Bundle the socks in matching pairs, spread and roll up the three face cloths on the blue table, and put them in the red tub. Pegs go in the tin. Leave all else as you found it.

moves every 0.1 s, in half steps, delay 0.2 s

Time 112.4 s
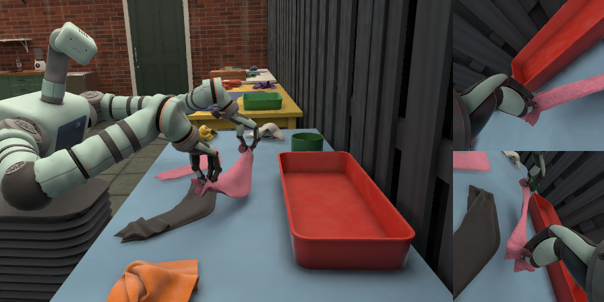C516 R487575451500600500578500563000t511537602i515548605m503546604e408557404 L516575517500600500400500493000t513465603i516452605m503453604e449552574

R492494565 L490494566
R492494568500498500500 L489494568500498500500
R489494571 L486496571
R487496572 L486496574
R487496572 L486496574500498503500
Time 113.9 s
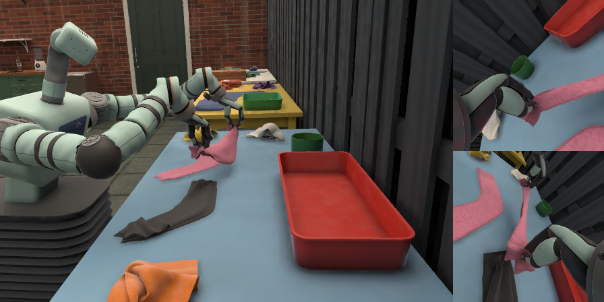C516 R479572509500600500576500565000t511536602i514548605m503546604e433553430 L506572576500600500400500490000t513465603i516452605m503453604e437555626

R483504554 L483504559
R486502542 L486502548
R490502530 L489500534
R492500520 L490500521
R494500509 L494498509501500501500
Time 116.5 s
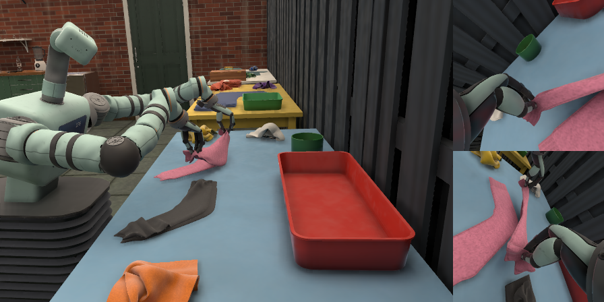C516 R471582529500600500575500566000t511536603i514548605m503546604e438558443 L498583597500600500401500489000t513465603i516452605m503453604e421558643

R475524509 L473524507
R473524507 L473522507e482514510
R473522507 L473520507
R472520509 L472520509
R469520509 L470518510
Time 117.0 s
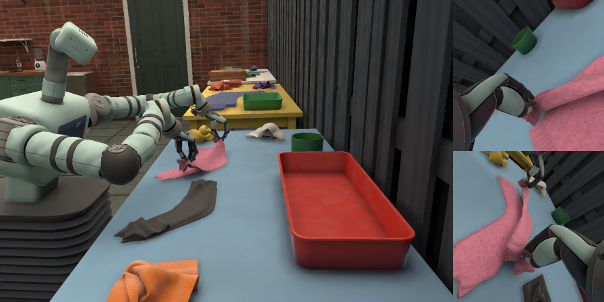C516 R465590531500600500575500566000t511536603i514548605m503546604e438562443 L492590600501600500401500489000t513465603i516452605m503453604e414560648

R468516510 L469516511
R466514511 L466514511
R468512510 L468510510
R472510509e500518508 L472508509
R479510507 L477510506
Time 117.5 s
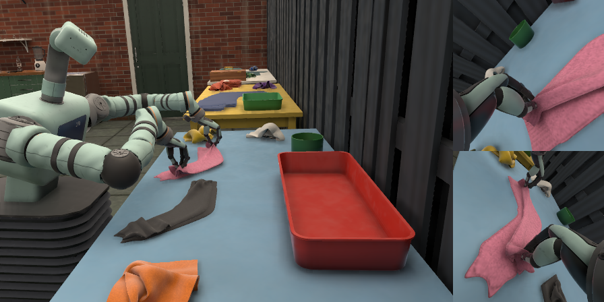C516 R457596534500600500575500566000t511536603i514548605m503546604e437565445 L484596603501600500401501489000t513465603i516452605m503453604e406559652

R486510503 L487508504
R492506500 L493506501
R494502500 L494502500
hold
hold
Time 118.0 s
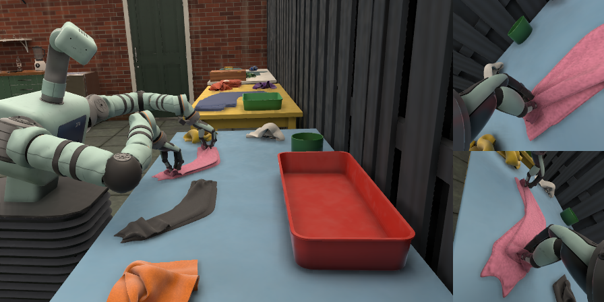C516 R453599536500600500575500566000t511536603i514548605m503546604e437568447 L479600605500600500401500489000t513465603i516452605m503453604e402557654

hold
R499502499 L499500499
Rt504518492 L499502499
R497500497t504511495i503489496m501498499 Lt502487495i501511496m501502499
R497500497t502499500i503498499m501503500 Lt500500499i501502499m501497500
Rt501490501i502505500m500507501 Lt499509501i501495500m500493501
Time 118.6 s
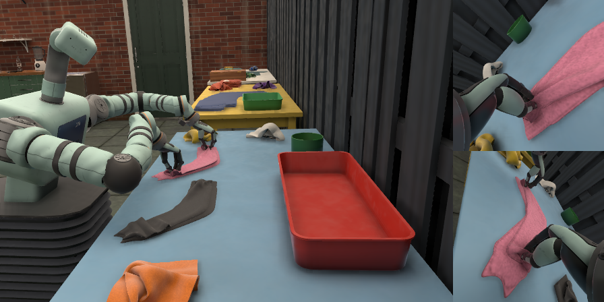C516 R452600536500600500575500566000t511536603i514548605m503546604e437569447 L479600605500600500401500489000t513465603i516452605m503453604e402557655

Rt500488502i501507500m500507501 Lt499510501i500494500
Rt501488502i501507501m500506501 Lt499510502i500494501m500495501
Rt501491502i501503501m500502501 Lt500508502i500496501m500498501
Rt501494501 Lt500506501i500497501
Rt500495500i500503500m500503500 Lt500506500i500495500m500497500
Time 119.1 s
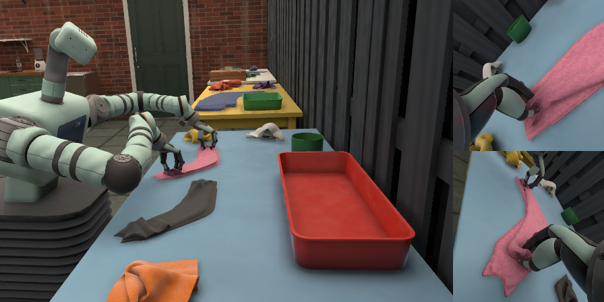C516 R452600536500600500575500566015t512526604i518553605m504554605e437569447 L479600605500600500401500489015t513474604i518447605m503447605e402557654

Rt500494500i500510500m500510500 Lt500511500i500489500m500490500
Ri499511500m500511500 Lt500511499i500489499m500488500
Rt500497500i499510500m500510500 Lt500510499i500491499
Lt500506499
Lt500499500i500499500
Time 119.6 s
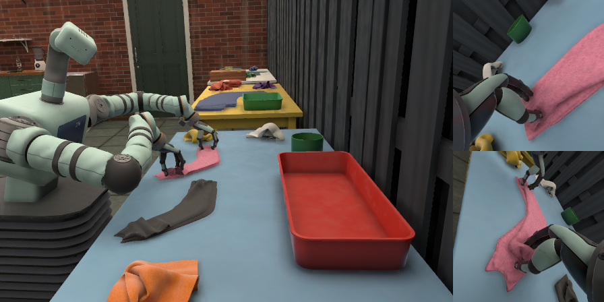C516 R452600536500600500575500566032t513517605i518561605m504562605e437569447 L479600605500600500401500489035t513485605i518437605m503438605e402557654

Rm500501500 Lt501486499i500507500m500504499
Ri501500500m500499500 Lt502477497i500514499m500508499
Rt500496500i501503500m500503500 Lt502476495i500515498m500508498
Rt500492500i501508500m500508500 Lt501491498i500505499m500502499
Ri500508499 Lt499512502i500491501m500493501
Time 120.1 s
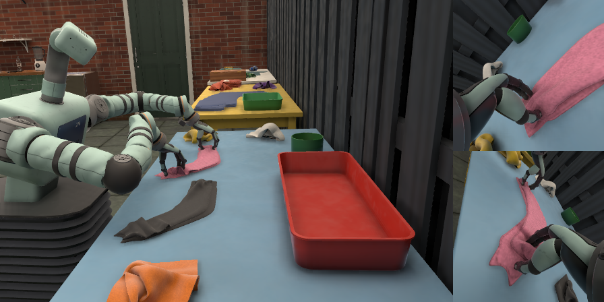C516 R452600536500600500575500566038t513516605i517567605m504566605e437569447 L479600605500600500401500489027t513478603i518439605m503438605e402557654

Ri500506499m500506499 Lt498524504i500484502m500488502
Ri500502500 Lt499522503i500486502
Ri500498501m500501500 Li500492500
Ri500496501m500497501 Lt500508500i500497500m500497500
Rm500496501 Lt500505500
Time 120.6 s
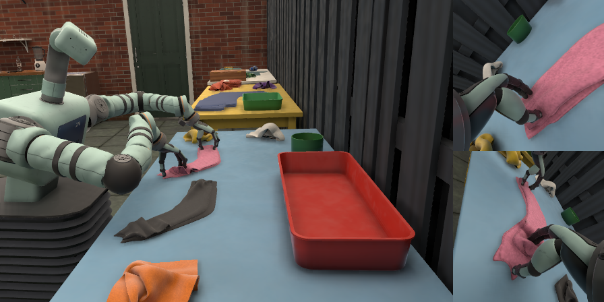C516 R452600536500600500575500566054t513508605i518575605m503575604e437569447 L479600605500600500401500489041t513486604i518432606m503432605e402557655

Ri500497500 Lm500499500
Rm500498500
hold
Rm500499500
Rm500499500 Lt500495500i500503500m500502500
Lt500490500i500506500m500503500
Lt500487499i500508499m500504499
Lt500491499m500505499
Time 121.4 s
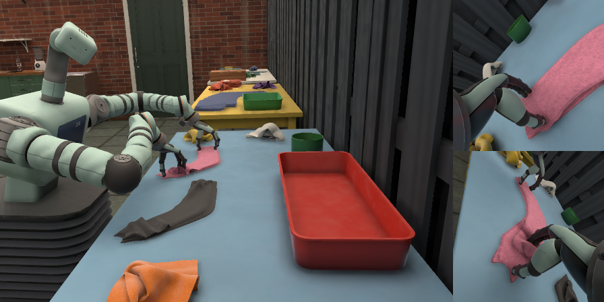C516 R452600536500600500575500566050t513508605i518570605m504571605e437569447 L479600605500600500401500489049t513492605i518431606m503430605e402557654

Li500504499m500505499
Lm500504500
Lt500501500i500501500
Li500501501m500502501
hold
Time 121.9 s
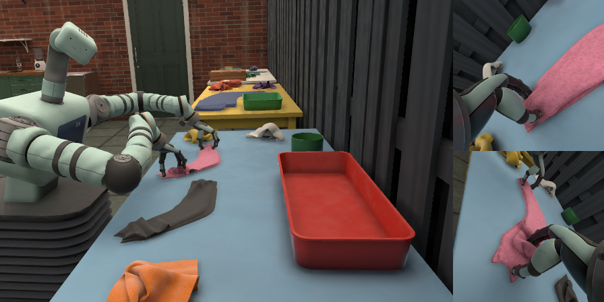C516 R452600536500600500575500566050t513508605i518570605m504570605e437569447 L479601605500600500401500489032t513482604i518438604m503436604e402557654

R499492499 L496490499
R497484500 L496480499m500501500
R497476500 L497466500m500501500
R497468500 L497456500500502500500t500503501i500496500m500497500
R497468500501500499500i500501500 L499452499500508500500t500509501i500490500m500491500
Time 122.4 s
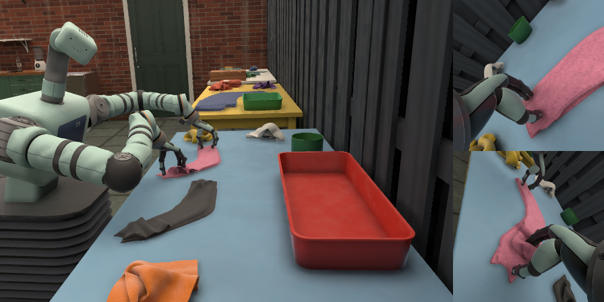C516 R452598536500600500575500566050t513508605i518570605m504570605e438568447 L479598605500600500401500489031t513483604i518439605m503439605e402556655

R499472499503500497500 L499454499500518500500m500491500
R496478496503500497500 L497458497500526500500t500506500
R493482496504500496500 L496460496500530500500
R493484496506500494500 L497462494500532500500
R493486496506500494500 L497464492500534500500
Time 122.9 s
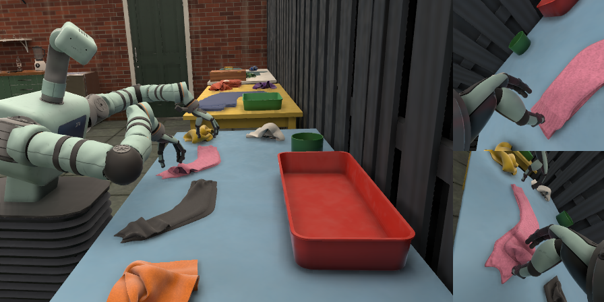C516 R452592536502600502575497566050t513508605i518571605m504570605e438563447 L479587604500600500400500504049t513491605i518430605m503430605e400549655

R491488494504500496500 L499466490500534500500
R491488492504500496500 L499470490500532500500
R491488492503500494500 L497474489500532500500
R489490492503500494500 L497476486500532500500
R487492490506500494500 L497478486500532500500
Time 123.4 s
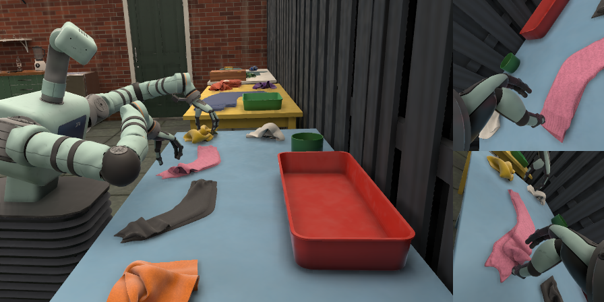C516 R451589535507600506575490566050t513508605i518571605m504570605e438563444 L479578602500600500406500535050t513492605i518429605m503429605e399548655

R489494489506500494500 L497482483500532500500
R489494489504500496500 L497486483500530500500
R487496490503500497500 L499492484500526500500
R490498493503500497500 L499494487500518500500
R493498493 L497496492500512500500
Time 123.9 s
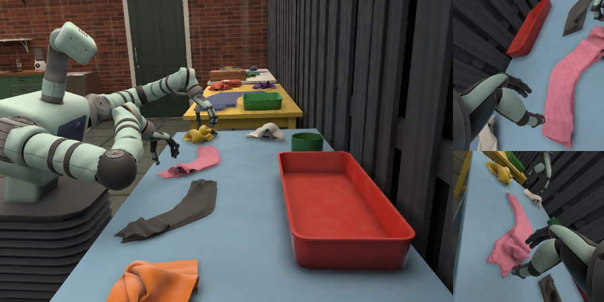C516 R448588533512599510574484565050t513508605i518571605m504570605e436564441 L479574598500600500421500561050t513492605i518429605m503429605e404551654

R494496494 L497496494500508500500
hold
hold
R499498501
R501498507499500501500
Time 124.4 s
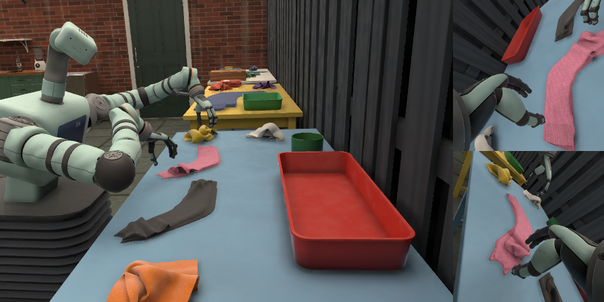C516 R447588532513599511574483565050t513508605i518571605m504570605e436565440 L479574597500600500427500568050t513492605i518429605m503429605e406553653

R506500514496500504500
R510506521493502507500
R513510527492502509500
R513518524493500510500
R509526517492500511500
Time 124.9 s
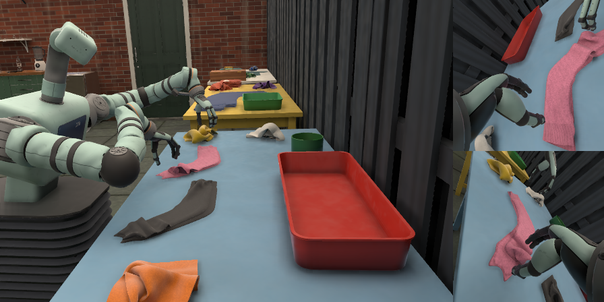C516 R449589536509599507575489565050t513508605i518571605m504570605e437564444 L479574597500600500427500568050t513492605i518429605m503429605e406553653

R504528507493500507500
R500528503496500504500
R500526500497500503500 L497496497
R499518499499500501500
R499508499
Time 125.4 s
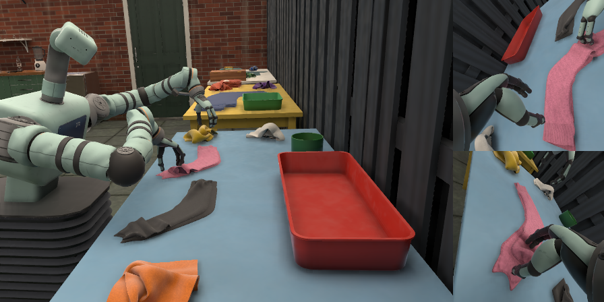C516 R451598539501600500576499566050t513508605i518571605m504570605e439566450 L479574597500600500427500568050t513492605i518429605m503429605e406553653

hold
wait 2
R496498499
R497502497
R499504499
R499504499
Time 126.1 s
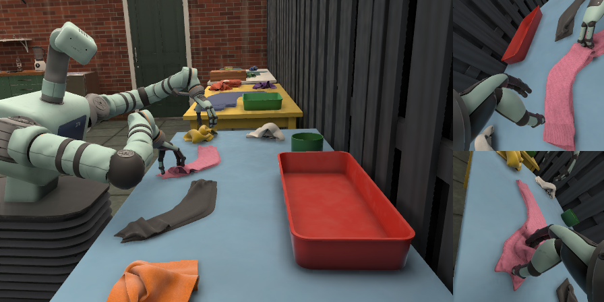C516 R451599539501600500576500566050t513508605i518571605m504570605e438567450 L479574597500600500427500568050t513492605i518429605m503429605e406553653

R499502499
R499502499m500501500
hold
hold
hold
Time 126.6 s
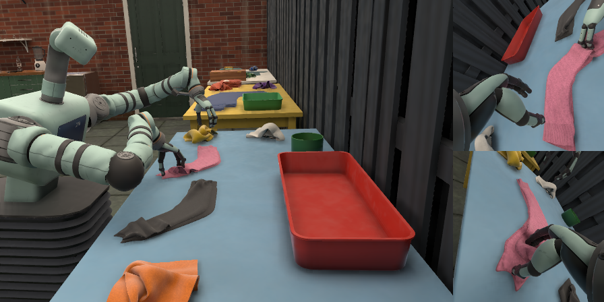C516 R451601539501600500576499566050t513508605i518571605m504570605e438569450 L479574597500600500427500568050t513492605i518429605m503429605e406553653

Rm500501501
R497500497499500501500t500503500i500496500m500496501
hold
R499502499m500497500
Ri500498500
Rt500508499i500495500m500497500
R497500497t500501500i500499500m500499500
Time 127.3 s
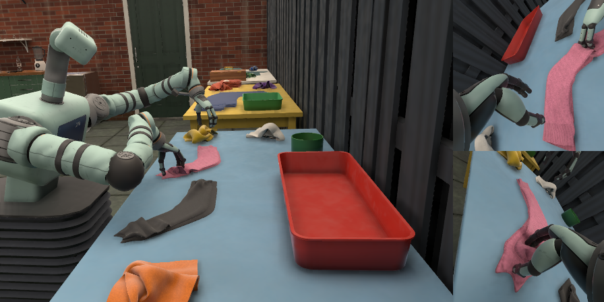C516 R451601540501600500576499566045t513510605i518568605m504568605e438568450 L479574597500600500427500568050t513492605i518429605m503429605e406553653

Rt500505499i500495500m500497500
Rt500501500i500498500
Rt500502500m500499500
Rt500508499i500494499m500497500
Rt500501500i500499500m500500501
Rt500506499i500495500m500497500
Rt500500501i500498500m500498500
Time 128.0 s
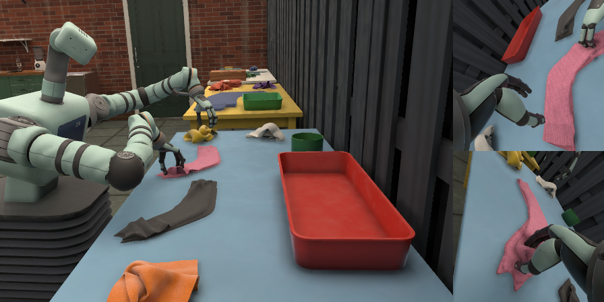C516 R451601539501600500576499566032t513519604i518563605m504564605e438568450 L479574597500600500427500568050t513492605i518429605m503429605e406553653

Rt500501500i500495500m500495500
hold
Rt500502500i500499500m499500500
R496502499t500508498i500496499m500499499
Rt501514497i500492498m500497499
Rt501515496i500490498m500496499
R497500497m500496499
Rt500507498i499494499m500497500
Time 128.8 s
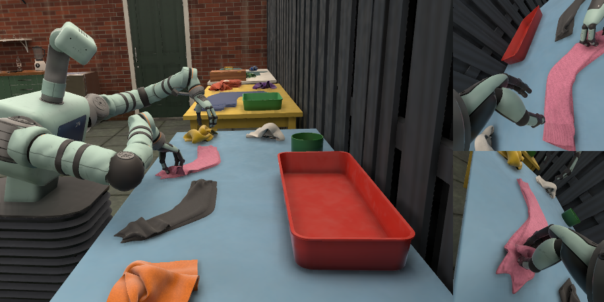C516 R451601540501600500576500566015t513530602i518556604m503559604e438568450 L479574597500600500427500568050t513492605i518429605m503429605e406553653

Rm500497500
R499500499t500504499i500496499m500497500
Ri500495499m500497500
Rt501504499
R497502497t501505499i500495499m500498500
Ri500494498m500498500
Rt500506498m500497500
hold
R497500497t500506498
Ri499493498
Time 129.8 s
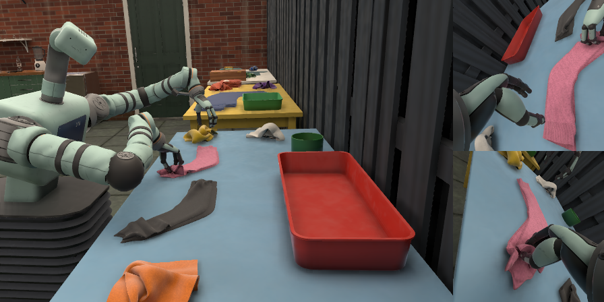C516 R451601539500600500576500566002t514537601i518550604m503552604e438569450 L479574597500600500427500568050t513492605i518429605m503429605e406553653

hold
Rt500507497m500497499
R499502499
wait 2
R500492500497500503500
R501486501493500507500
R504478504490500513500i500492498
R507470507486500517500
R514468511482500521500t501508497
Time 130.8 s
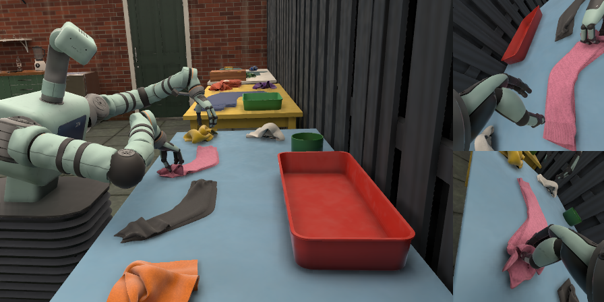C516 R451600540498600498575503565001t513537602i517550604m503551604e439566451 L479574597500600500427500568050t513492605i518429605m503429605e406553653

R518470516479500524500
R523474520477500526500m500497500
R526480523477500526500t501509497i500492497
R528488525479500524500
R531496528480500523500
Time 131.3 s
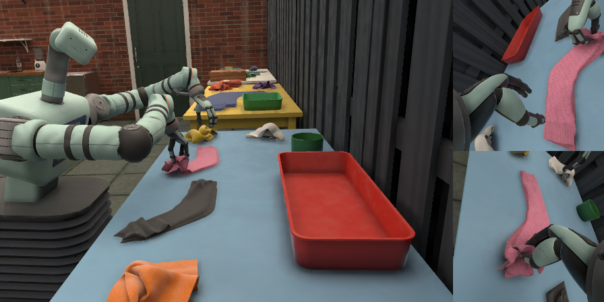C516 R456593543477595480572531562001t513536602i517549605m503551604e442553464 L479574597500600500427500568050t513492605i518429605m503429605e406553653

R534504531482500521500t501510496m501497499
R534508531484500518500i500491497
R527512524489500511500
R518516516493500504500
R513514510496500501500m500497499
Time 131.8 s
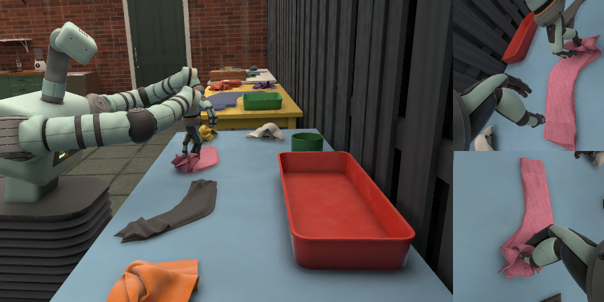C516 R464592551456582463561558554001t514536603i518549605m504550604e440548487 L479574597500600500427500568050t513492605i518429605m503429605e406553653

R509510506
R503506500
hold
R497496497
hold
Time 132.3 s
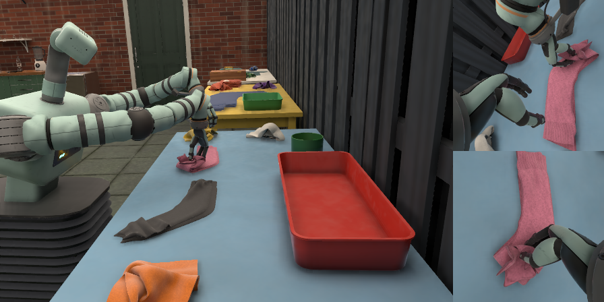C516 R468596554453579459559562551001t514536603i518549605m504550604e437550496 L479574597500600500427500568050t513492605i518429605m503429605e406553653

R497496497500500500500
R497498497t500504498i499496498m500500499
Rt499493501i499504500m500505500
Rt499485502i500509501m500508501
Rt499484502i500510501m500508501
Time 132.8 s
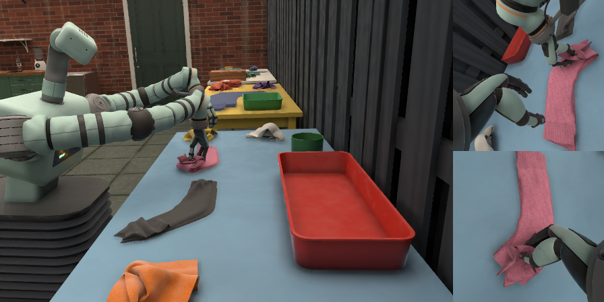C516 R468596554454579459559562551001t514536603i518549605m504550604e437550496 L479574597500600500427500568050t513492605i518429605m503429605e406553653

Rt499490501i500506501
Ri500502500
Rt500499500
hold
hold
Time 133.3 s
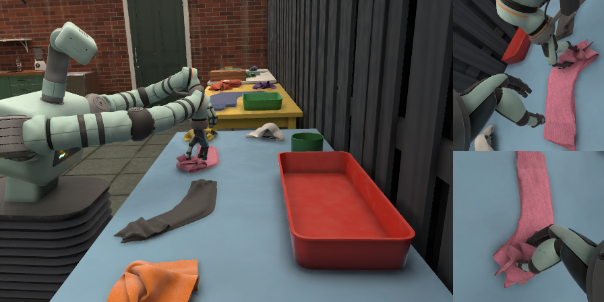C516 R468596554454579459559562551026t513520604i518558605m504559605e437550496 L479574597500600500427500568050t513492605i518429605m503429605e406553653

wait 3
R501490501503500497500
R507482507507500493500
R510476510511500489500
R509472508513500484500t500497500i500503500m500502500
R500466500517500480500t500492500i500509500m500508500
R491462492521500476500t500486500i500514500m500513500
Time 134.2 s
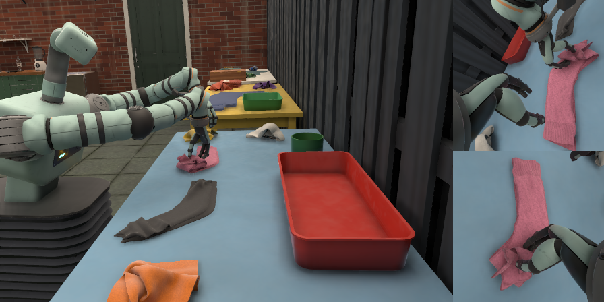C516 R471593557459584464563555555026t513520604i518559605m504559605e437548494 L479574597500600500427500568050t513492605i518429605m503429605e406553653

R483464483523500474500t500486500i500514500m500514500
R477470480523500477500t500490500
R476482479523500477500
R474490477521500476500
R473496476520500477500
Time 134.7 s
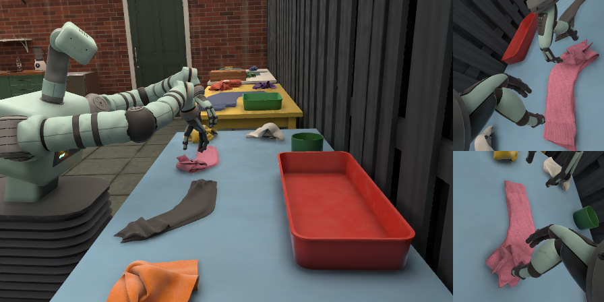C516 R469586555478595480572530563057t512505605i518575606m504574605e442547478 L479574597500600500427500568050t513492605i518429605m503429605e406553653

R472496475521500479500
R473496476518500482500
R474498480514500483500
R480498486510500487500
R487498490507500493500
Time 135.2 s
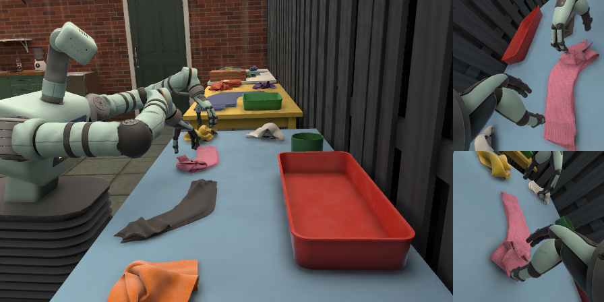C516 R462585549501600501576498566060t512503605i518576605m504576605e442553458 L479574597500600500427500568050t513492605i518429605m503429605e406553653

R493498493
R496498496501500499500
hold
hold
R499496499
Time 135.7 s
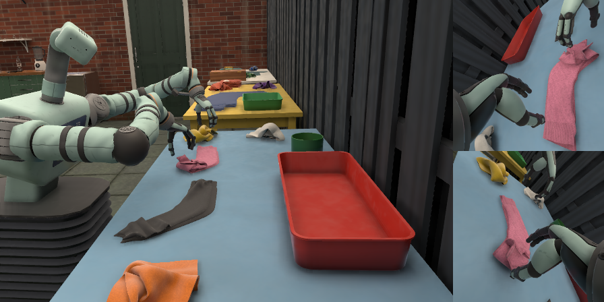C516 R460585547507600506575491565060t512503605i518576605m504576605e441554455 L479574597500600500427500568050t513492605i518429605m503429605e406553653

R500496497
R499498496 B500501500
R497498494 B500502500
R496496493 B500503500
R497496492 B500504500
R497498492 B501504500
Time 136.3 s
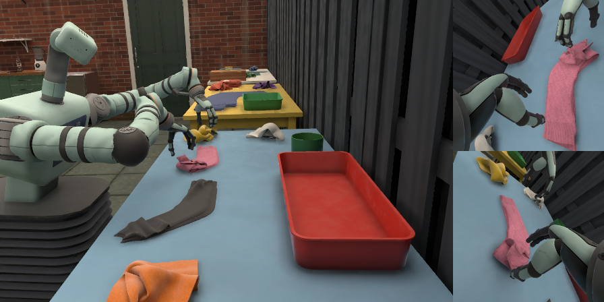C516 R460585547507600506575491565060t512503605i518576605m504576605e441555455 L479574597500600500427500568050t513492605i518429605m503429605e406553653

R496498490 B501505500
R497496486 B500506500
R496496484 B500506500
R493496484 B501507501
R494496483 B501508501
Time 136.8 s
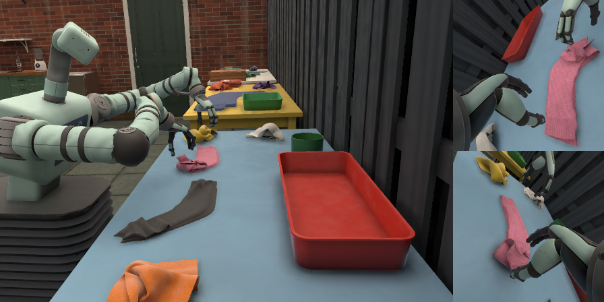C516 R460585547507600506575491565060t512503605i518576605m504576605e441555455 L480574600500600500427500568050t513492605i518429605m503429605e406553656

R499498482 B501508500
R497498480 B501509500
R496496479 B500510500
R494496477 B500510500
R493496479 B501511500
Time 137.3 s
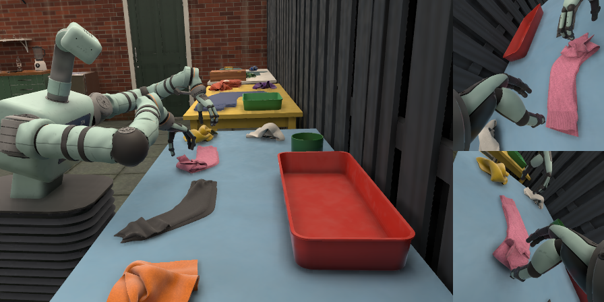C516 R460585547507600506575491565060t512503605i518576605m504576605e441555455 L480574604500600500427500568050t513492605i518429605m503429605e407553660

R496496476 B501512500
R496498476 B501512501
R494498472 B501512501
R493498470 B501513500
R494496472 B501514500
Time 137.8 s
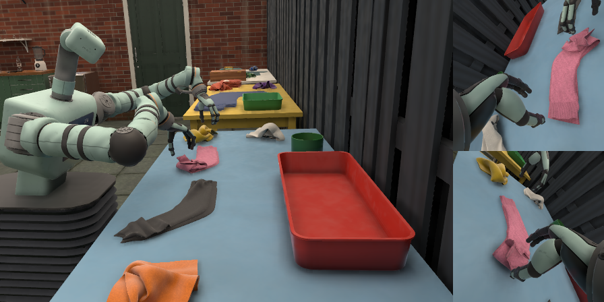C516 R460585548507600506575491565060t512503605i518576605m504576605e440555455 L481574611500600500427500568050t513492605i518429605m503429605e408553666

R494496472 B501514500
R494498472e489510475 B501514500
R494498469e487510473 B501515501
R493496467e486504472 B502515501
R493496467 B502515500
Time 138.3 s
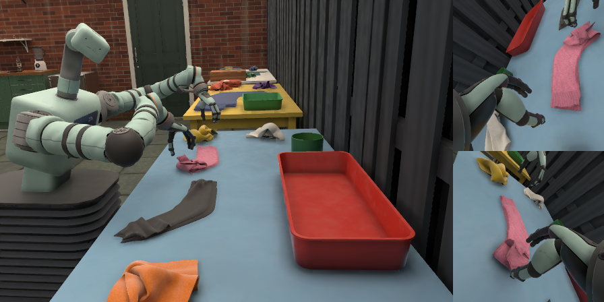C516 R460585547507600506575491566060t512503605i518576605m504576605e438555455 L482574618500600500426500568050t513492605i518429605m503429605e409553674

R494498466 B501516500
R493498467 B501516501
R493496467 B501516501
R493498465 B501517500
R493498465 B501517500
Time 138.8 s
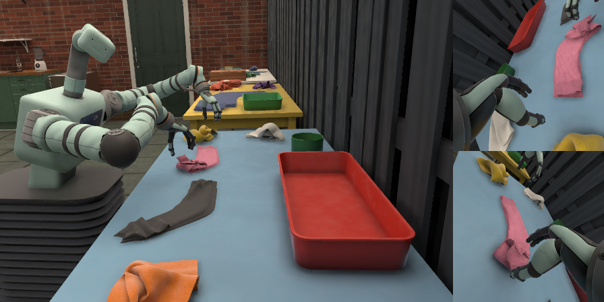C516 R460585548507600506575491566060t512503605i518576605m504576605e435556456 L483574627500600500426500568050t513492605i518429605m503429605e410553683

R494496466 B502517500
R494496466 B502517501
R494498463 B501517501
R493498465 B501517500
R491498463 B501517500
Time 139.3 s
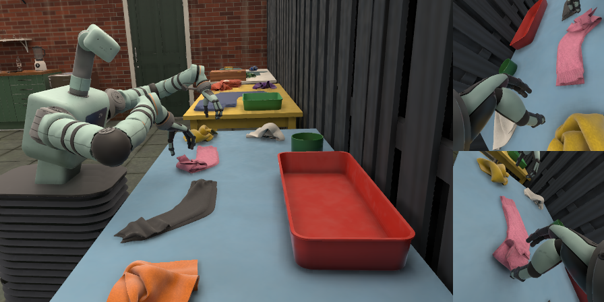C516 R460585548507600506575491566060t512503605i518576605m504576605e430555456 L484574637500600500426500567050t513492605i518429605m503429605e411553692

R493498465 B501517500
R494498466 B502517501
R494496466 B502517501
R494498466 B501517501
R493498467 B501517500
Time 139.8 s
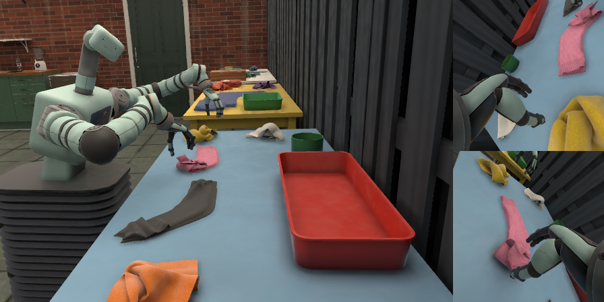C516 R460585547507600506575491566060t512503605i518576605m504576605e423553458 L485574646500600500426500567050t513492605i518429605m503429605e412553702

R491496469 B501517500
R494496469 B501516501
R494498469 B501516501
R493498467499502501500 B501516500
R494496469 B502515500
